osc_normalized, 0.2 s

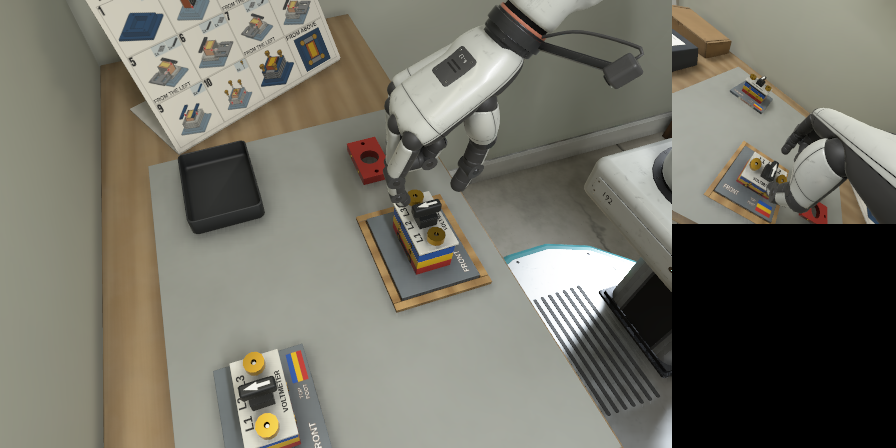R 490 -72 958, 0 0 -100, 100 0 0, 36, tips 21 27 177, 21 106 178, 9 61 106, -14 57 94, -31 56 85. Camera 712 295 1426, -15 -59 -79, -95 30 -5

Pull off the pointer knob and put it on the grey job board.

[0.019, -0.020, -0.128, 0.000, 0.000, 0.000, 0.47, 0.000, 0.000, 0.000, 0.000, 0.000, 0.000, 0.000, 0.000, 0.000, 0.000, 0.000, 0.000, 0.000, 0.000, 0.000]
